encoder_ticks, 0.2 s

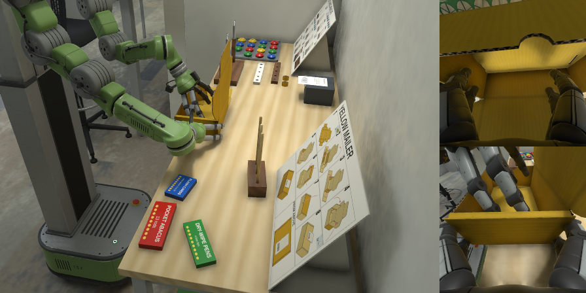R joints 15 10 43 20 102 -119 18, 526 -88 879, -2 91 -42, 100 2 0, 126, tips 18 -84 137, 18 83 140, -18 77 143, -18 -84 140. L joints -32 -12 35 87 13 -94 -39, 534 -11 915, 57 -6 -82, 13 99 2, 126, tips 18 71 146, 18 -77 144, -18 -72 146, -18 71 147. Torso joints 764. Base. Camera 800 -1158 1583, -15 80 -58, 98 19 2
2216,2158,2534,2280,3207,696,2248,126,18,-84,137,18,83,140,-18,77,143,-18,-84,140,1684,1913,2450,3043,2200,978,1606,126,18,71,146,18,-77,144,-18,-72,146,-18,71,147,764,0,0,2048

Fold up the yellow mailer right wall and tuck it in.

2209,2158,2529,2281,3197,704,2247,126,19,-69,143,18,52,151,-18,33,150,-18,-34,150,1666,1863,2418,3115,2103,1133,1557,126,18,71,147,18,-83,141,-18,-85,140,-18,70,147,764,0,0,2048
